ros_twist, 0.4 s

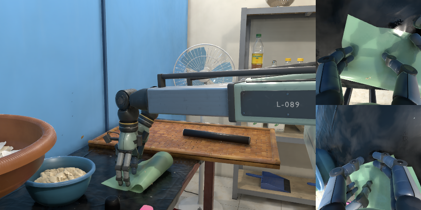R 732 -85 26, 37 36 -85, -42 -76 -50, 20, tips 0 -19 146, 12 18 146, -12 18 147. L 664 1 20, 0 0 -100, 9 -100 0, 67, tips 0 41 146, 12 -44 148, -12 -43 148. Camera 256 807 415, 35 -92 -18, -93 -36 0

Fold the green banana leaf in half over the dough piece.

right_twist: {linear: {x: 0.000, y: 0.000, z: 0.000}, angular: {x: 0.00, y: 0.00, z: 0.00}}
right_gripper: {position: 0.032}
right_thumb: {thumb_x: 0.000, thumb_y: 0.000, thumb_z: 0.000}
right_index: {index_x: 0.000, index_y: 0.000, index_z: 0.000}
right_middle: {middle_x: 0.000, middle_y: -0.003, middle_z: -0.003}
left_twist: {linear: {x: -0.009, y: 0.000, z: 0.000}, angular: {x: 0.00, y: -0.01, z: 0.12}}
left_gripper: {position: 0.057}
left_thumb: {thumb_x: 0.000, thumb_y: -0.015, thumb_z: -0.001}
left_index: {index_x: 0.000, index_y: 0.013, index_z: -0.003}
left_middle: {middle_x: 0.000, middle_y: 0.016, middle_z: -0.002}
